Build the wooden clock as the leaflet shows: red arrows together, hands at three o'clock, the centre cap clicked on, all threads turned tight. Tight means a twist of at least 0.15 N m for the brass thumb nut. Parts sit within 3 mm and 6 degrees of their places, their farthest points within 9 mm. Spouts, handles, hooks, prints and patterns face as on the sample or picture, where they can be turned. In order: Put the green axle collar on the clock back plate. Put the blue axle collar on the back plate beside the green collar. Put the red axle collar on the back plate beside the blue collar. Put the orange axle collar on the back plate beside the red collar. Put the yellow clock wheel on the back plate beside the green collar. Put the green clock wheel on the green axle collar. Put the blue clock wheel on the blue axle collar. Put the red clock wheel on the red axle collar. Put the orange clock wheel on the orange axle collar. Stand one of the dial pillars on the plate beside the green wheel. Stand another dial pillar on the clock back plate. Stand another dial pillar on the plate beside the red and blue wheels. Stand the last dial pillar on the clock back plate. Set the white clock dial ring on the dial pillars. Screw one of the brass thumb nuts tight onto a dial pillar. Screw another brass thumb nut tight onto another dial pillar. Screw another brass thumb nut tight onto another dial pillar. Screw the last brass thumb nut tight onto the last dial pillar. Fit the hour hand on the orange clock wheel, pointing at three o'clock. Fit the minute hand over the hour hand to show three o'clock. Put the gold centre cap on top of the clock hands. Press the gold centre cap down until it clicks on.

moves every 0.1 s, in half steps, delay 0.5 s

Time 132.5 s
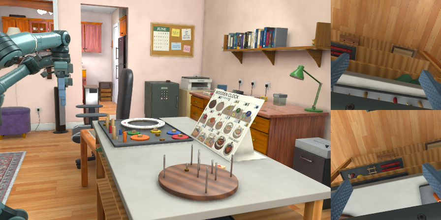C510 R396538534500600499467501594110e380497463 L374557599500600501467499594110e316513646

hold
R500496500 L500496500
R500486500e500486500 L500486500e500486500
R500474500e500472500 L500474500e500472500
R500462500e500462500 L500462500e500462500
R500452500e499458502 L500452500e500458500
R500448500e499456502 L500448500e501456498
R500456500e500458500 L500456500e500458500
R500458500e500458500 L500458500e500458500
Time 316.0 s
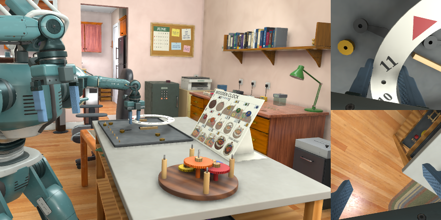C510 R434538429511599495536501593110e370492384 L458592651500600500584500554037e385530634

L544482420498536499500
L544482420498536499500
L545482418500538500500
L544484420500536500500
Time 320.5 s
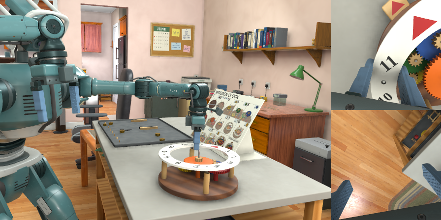C510 R434538429511599495536500593110e370492384 L530583516501600499496499400037e476533569

hold
hold
L500500500498500499510
L500500500500500500508
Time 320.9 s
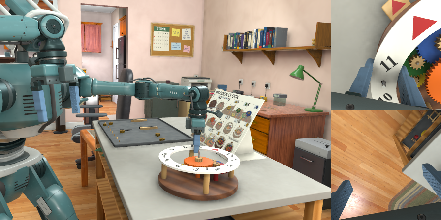C510 R434538429511599495536500593110e370492384 L530585516501600499496499400037e476534568

hold
L500484500
L500458500
L501434498
L501418496
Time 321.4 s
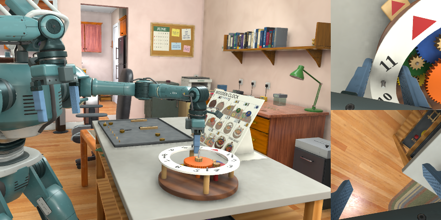C510 R434538429511599495536500593110e370492384 L530585516501600499496499400047e476534569

L504416485
L510422475
L513442474
L510460478
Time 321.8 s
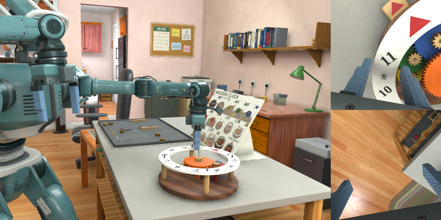C510 R434538429511599495536500593110e370492384 L530579516501600500496500400045e476532568

L506478487
hold
hold
hold
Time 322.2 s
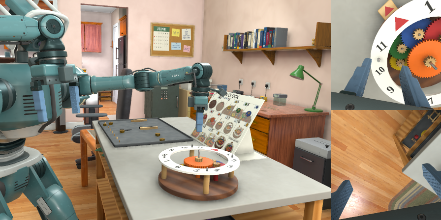C510 R434538429511599495536500593110e370492384 L532562512501600500496500400045e476524563

hold
L484504526500496500494
L466510555500494500500
L454512576500494500500
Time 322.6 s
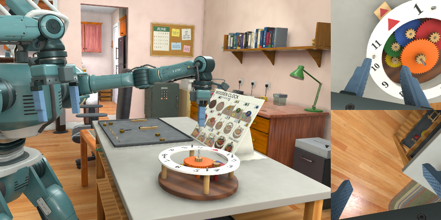C510 R434538429511599495536500593110e370492384 L533558510501600500496500400045e476520556

L448514581500492500500
L445514584500492500500
L444514589500492500500
L445514587499492502500e456510596
L444514586500492503500e449504589
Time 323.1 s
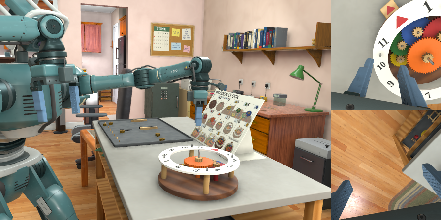C510 R434538429511599495536500593110e369492384 L530559515501600500498500400039e476522566

L443516587502492501500
L443516587502492501500
L445514587499492502500
L444516586499492502500
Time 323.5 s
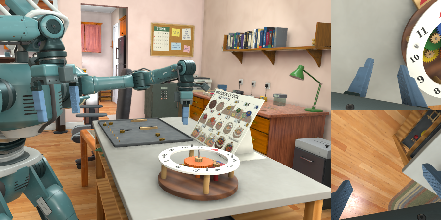C510 R434538429511599495536500593110e369492384 L518562534502600500504500400039e469526590

L445514584502492501500
L445514584502492501500
L445516587500492500500
L445514587500492500500
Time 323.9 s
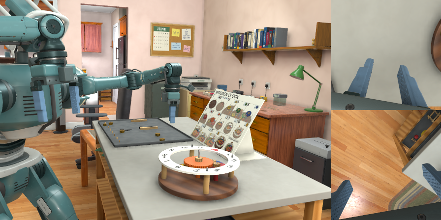C510 R434538429511599495536500593110e369492385 L505566553502600500510500401039e457528609

L443514587502492501500
L443514587502492501500
L444514586500492500500
L444516586499492502500
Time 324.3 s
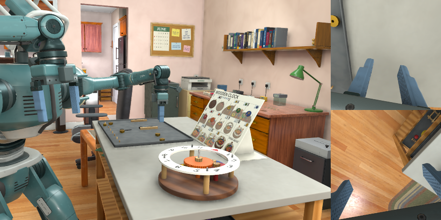C510 R434538429511599495536500593110e369492385 L493569572501600500516500401039e439530624

Re501500498 L444516586500492503500e410506510
L444516586502492501500e413510502
L443516587500492500500e414506498
L444514586500490500500e421502493
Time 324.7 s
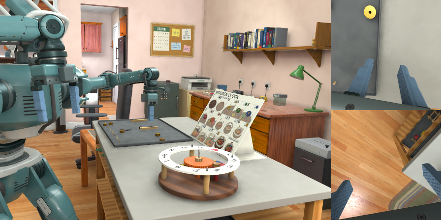C510 R434538429511599495536500593110e369492385 L481573591501600500522500403039e418531633

L444514586502490501500e429504489
L444514586502492501500e433506487
L443516587500492500500e440504485
L444514586500492500500e446502485
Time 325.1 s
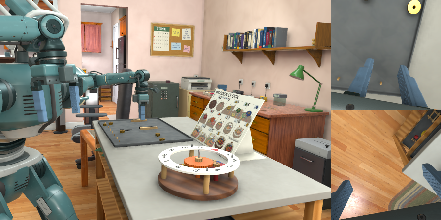C510 R434538429511599495536500593110e370492384 L468576610501600500528500404039e397532635

L442514584502492501500e457500486
L442516584502492501500e464502487
L442514584500492500500e469502488
L444514586500492500500e479506491
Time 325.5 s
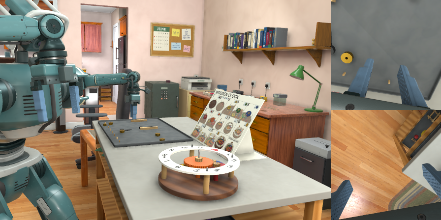C510 R434538429511599495536500593110e370492384 L456580629501600500535499406039e381533633

L444516586502492501500
L444516583502492501500
L442514584501492498500
L445514584501492498500
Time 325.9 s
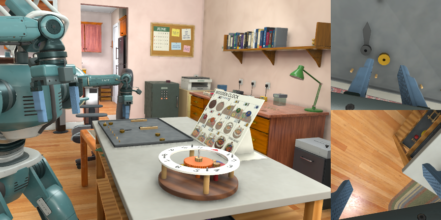C510 R434538429511599495536500593110e370493384 L444583648501600500540499409039e371534630

L445516581502492501500e513510506
L451514576502492501500
L462510560500494500500
L473506540
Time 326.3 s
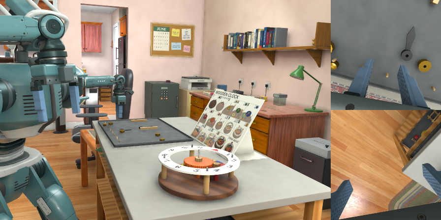C510 R434538429511599495536500593110e370492384 L431587668500600500546499411039e367534628

L489504520
hold
hold
hold
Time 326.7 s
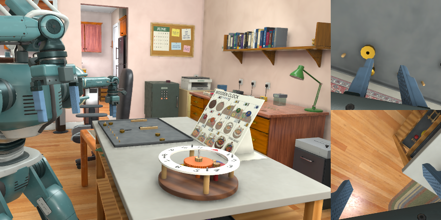C510 R434538429511599495536500593110e370492384 L420590686501600500551499414039e370535629

L500498500500498500500
hold
L500512500
L501532498
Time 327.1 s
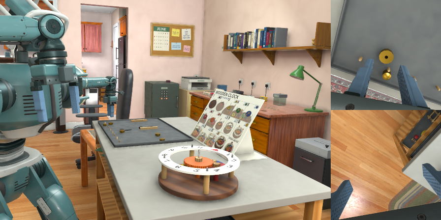C510 R434538429511599495536500593110e370492384 L416591691501600500552499415039e372535630

L501544498
L500546500
L500540500
L500528500
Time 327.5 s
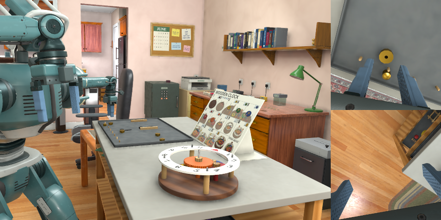C510 R434538429511599495536500593110e370492384 L416591691501600500553499415039e372535630

L500516500
L500506500
L500502500
L500500500500500500461
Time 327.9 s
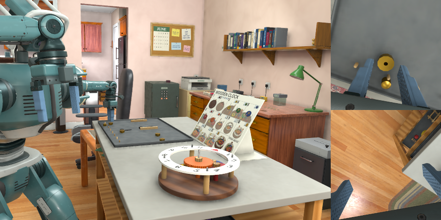C510 R434538429511599495536500593110e370492384 L416600691501600500553499415039e373538630

hold
hold
hold
hold
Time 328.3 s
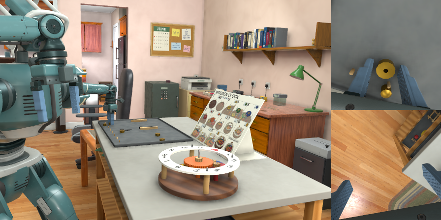C510 R434538429511599495536500593110e370492384 L416604691501600500553499415039e373540630

hold
L513490480500498500500e488500496
L529480454502494501500e476498491
L543478434502490501500e472498487
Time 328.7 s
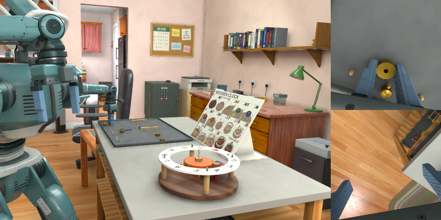C510 R434538429511599495536500593110e370492384 L416604691501600500553499415027e373540630

L553482422500486500500
L556484414498486499500
L557484413498488499500
L556486411498488499500e500500500
L559486411498486499500e507502503
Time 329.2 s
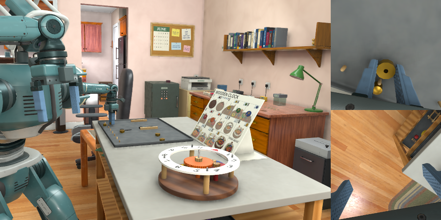C510 R434538429511599495536501593110e370492384 L419602686500600500555500416027e370540629

L557484413500486500500e515500507
L556484414499486502500e525504510
L557486413498486499500
L557486413498488499500
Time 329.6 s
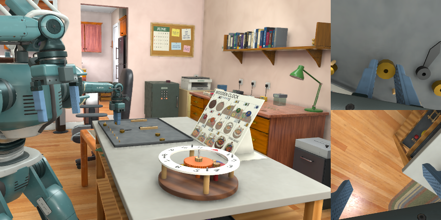C510 R434538429511599495536501593110e370492384 L431598668501600501563500422027e367538628

L557486413500488500500
L557486413500486500500e559500516
L557486413498486499500e563504515
L559484411498486499500e571498514
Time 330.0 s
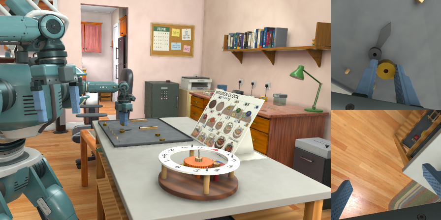C510 R434538429511599495536500593110e370492384 L443594648501600501570500429027e370539629

L557484413500486500500e578494511
L556486414500486500500e585492506
L557486410498486499500e588492502
L556486411498488499500
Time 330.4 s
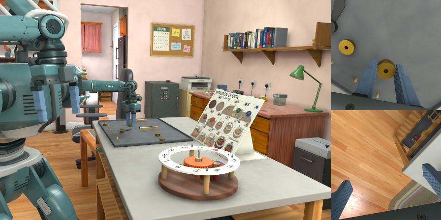C510 R434539429511599495536500593110e370492384 L455591629501600501577500436027e380538632

L557484410498488499500
L557484413500486500500
L559486411500486500500
L556486411498486499500
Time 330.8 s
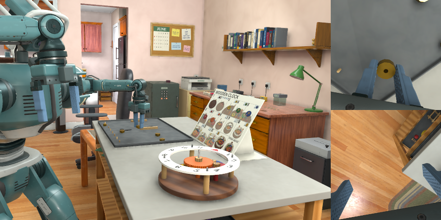C510 R434538429511599495536500593110e370492384 L468587609501600501583500445027e397537635

L556486411498486499500
L556486411498488499500
L557486410500488500500
L556486411500486500500
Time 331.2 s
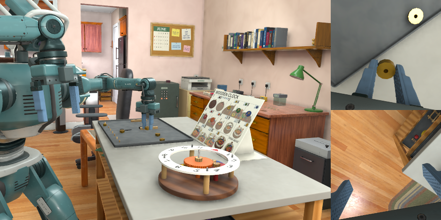C510 R434538429511599495536501593110e370492384 L480584590501600501588500453027e418533633

L556486411498486499500e577482433
L556486411498488499500e570478428
L556486411498488499500
L556488411498486499500
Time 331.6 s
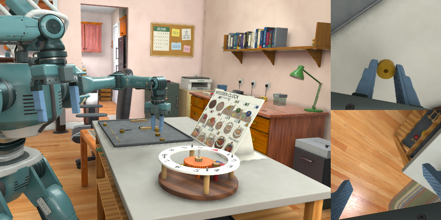C510 R434538429511599495536501593110e370492384 L492581570501600500593499462027e439529624

L556488411500486500500
L555490413501488498500
L555492413500488497500
L550494419498488499500
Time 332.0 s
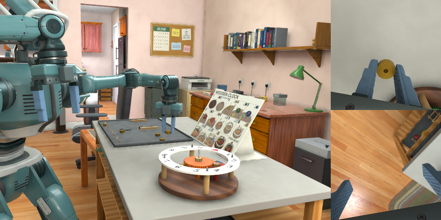C510 R434538429511599495536501593110e370492384 L505578550500600500596500472027e457525609

L539500439500490500500
L526504462500494500500
L512504482
L504502495
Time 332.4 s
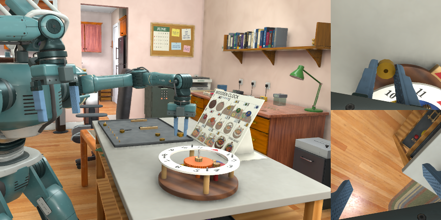C510 R434538429511599495536501593110e370492384 L517575531500600500598500482027e470523589

hold
hold
hold
L500504500
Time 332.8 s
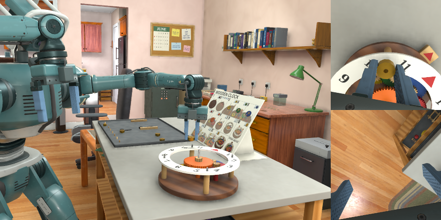C510 R434538429511599495536500593110e370492384 L526575517500600500599500489027e475523572

L500508500
L500512500498500499500
L502512501
L502510501499500502500
L500510500
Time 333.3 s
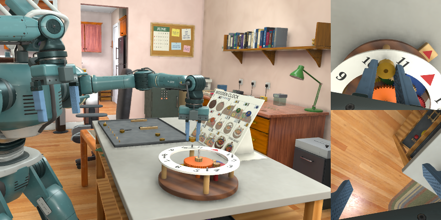C510 R434538429511599495536500593110e370492384 L526575516500600500599500489027e475523571

L498512499500500500500
L500500500
hold
hold
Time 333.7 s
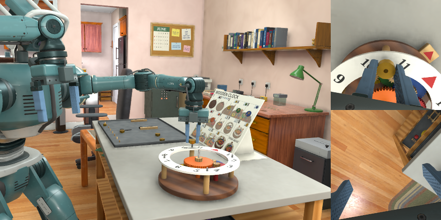C510 R434538429511599495536500593110e370492384 L526578516501600499599499489027e475524572

L498500499
hold
hold
L501494498
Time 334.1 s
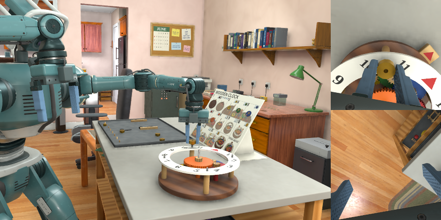C510 R433538429511599495536500593110e370492384 L526578516501600499599499490027e475525572

L501490498
L500490500
hold
hold
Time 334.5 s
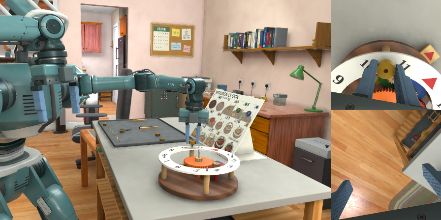C510 R434538429511599495536500593110e370492384 L526578516500600499599500489027e475525572

L500500500
hold
L498504499
L498506499499500502500
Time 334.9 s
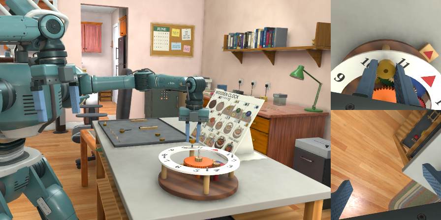C510 R434538429511599495536500593110e370492384 L526577516500600499599500489027e475524572

L500508500
L500510500
L500512500
L500512500
L500512500
L500508500
